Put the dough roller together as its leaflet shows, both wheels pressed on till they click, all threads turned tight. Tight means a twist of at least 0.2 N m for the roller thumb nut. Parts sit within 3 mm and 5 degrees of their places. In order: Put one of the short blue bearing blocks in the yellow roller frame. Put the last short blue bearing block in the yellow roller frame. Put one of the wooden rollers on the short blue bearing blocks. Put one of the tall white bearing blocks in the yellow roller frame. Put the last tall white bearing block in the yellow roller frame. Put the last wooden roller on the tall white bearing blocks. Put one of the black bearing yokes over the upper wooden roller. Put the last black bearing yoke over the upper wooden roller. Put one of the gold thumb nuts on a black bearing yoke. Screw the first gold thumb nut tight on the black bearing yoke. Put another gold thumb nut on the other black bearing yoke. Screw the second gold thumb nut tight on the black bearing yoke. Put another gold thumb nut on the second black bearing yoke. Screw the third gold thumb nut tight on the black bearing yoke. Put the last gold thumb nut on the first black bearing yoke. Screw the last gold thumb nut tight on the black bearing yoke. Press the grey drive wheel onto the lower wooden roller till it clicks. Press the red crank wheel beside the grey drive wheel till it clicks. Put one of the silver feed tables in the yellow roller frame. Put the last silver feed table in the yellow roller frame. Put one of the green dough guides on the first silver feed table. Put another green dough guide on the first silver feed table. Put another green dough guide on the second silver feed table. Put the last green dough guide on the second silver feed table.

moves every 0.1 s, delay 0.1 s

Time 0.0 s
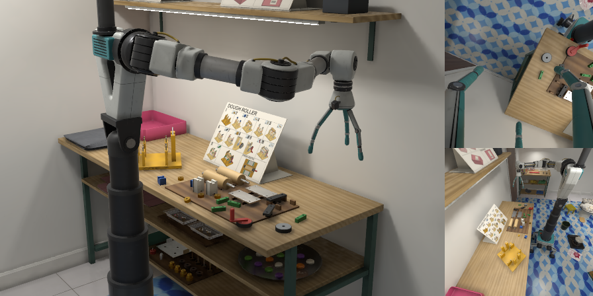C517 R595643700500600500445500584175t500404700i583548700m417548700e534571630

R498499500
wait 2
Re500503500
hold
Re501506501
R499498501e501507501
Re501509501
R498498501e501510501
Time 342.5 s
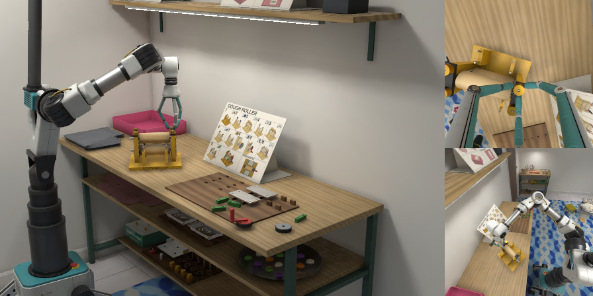C517 R440675896500600500600500497030t500479699i518511699m481510700e423581807

R499499500500419500500e511520496
R499500500500418500500
R499500500500418500500
R498500500500418500500e509519498
R498500500500418500500
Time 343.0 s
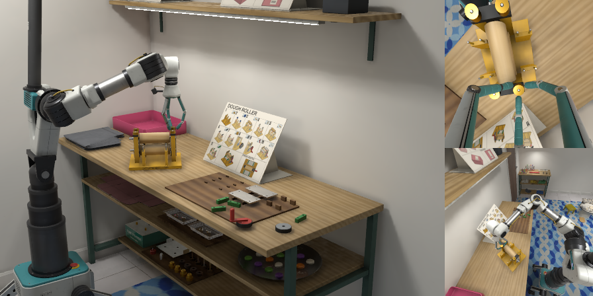C517 R440675896500600500548500588031t500478700i519511699m481510700e428589805

R499499501500419499500
R498500500500419499500e507518498
R499500501500418500500
R498499500500418500500e505514499
R499499500500418500500
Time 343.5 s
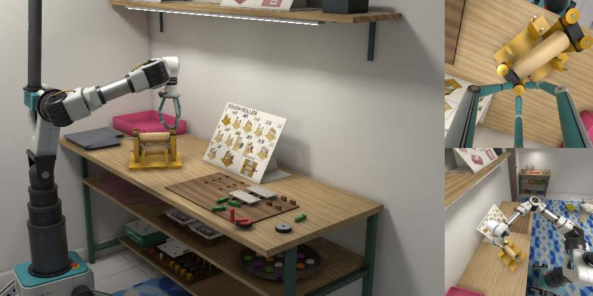C517 R440675896500600500443500582031t500478700i519511699m481510700e431596804

R499499500500418500500
R498500500500418500500e505516499
R499500500500419499500
R498499501500419499500e503511499
R498499500500423499500
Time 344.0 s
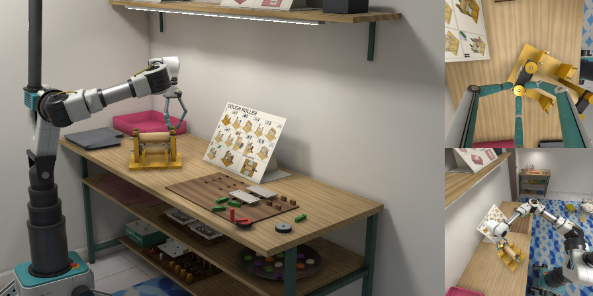C517 R440675896500600500401500486031t500478700i519511699m481510700e432602804

R498499501500443500500
R498500500500466500500
hold
hold
hold
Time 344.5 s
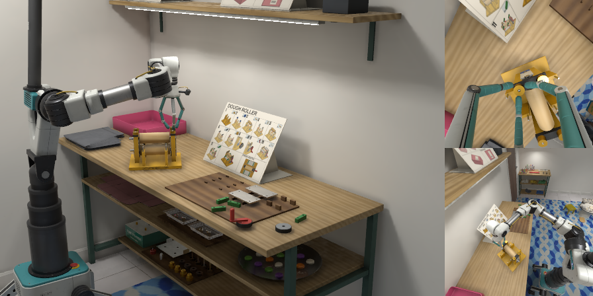C517 R440675896500600500427500431031t500478700i519511699m481510700e433605804

hold
R499500501500501500500t500503500i498499500m504499500
R499500501500503500500t500505500i496498500m505497500
R499500501500504500500t500505500m505497500
R498500500500505500500t500505500i496498500m501499500
R499500500500509500500t500505500i500499500
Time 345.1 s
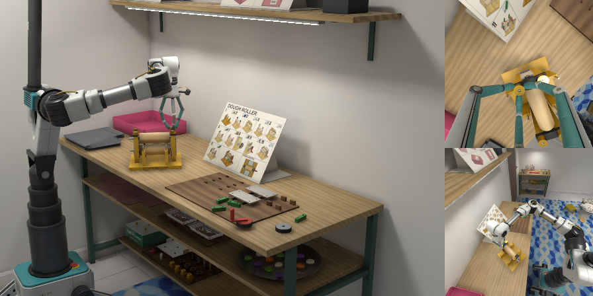C517 R440675896500600500426500432023t500483700i516510700m484509700e433605804

R499500500500516500500t500503499i496498499m506497498e499496501
R498500500500534500500t500508497i489494496m513492495
R498500500500552500500t500510496i485492495m517490494
R498500500500566500500t500511496i485493495m515490494
R499500500500573500500e497489501
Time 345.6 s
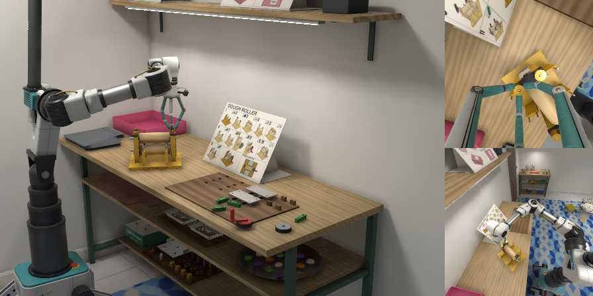C517 R440675896500600500409500459020t500485699i516508699m486509700e433604804

R498500500499575500500
R498499500499576500500t500511496i484493494m515490494
R498500500500576500500t500513495i482492493m517489493e496487502
R498499500500577500500t500514495i481492493m518489493
R498499500500577500500t500515495i480491492m519488492e495486500
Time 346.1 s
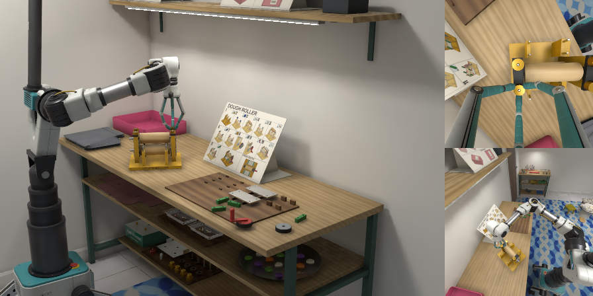C517 R440675896500600500416500554020t500485699i515508699m486508699e432599804

R498499500500577500500
R498499501500577500500e494485503
R498499501500577500500m520489492
R498499501500577500500e493484503
R498499501500577500500
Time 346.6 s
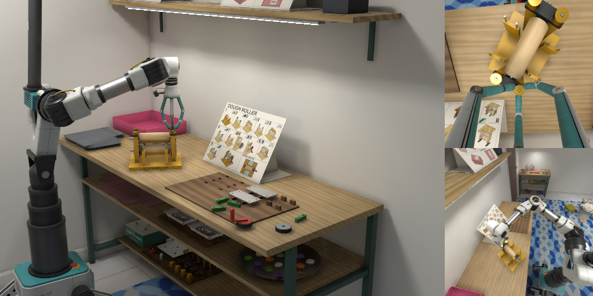C517 R440675895500600500505500600019t500485699i515508699m486508699e429593805

R498499501500577500500e491482504
R499499501500577500500
R499499501500577499500
R499499501500576499500e491484505
R499499501500576499500e488480506
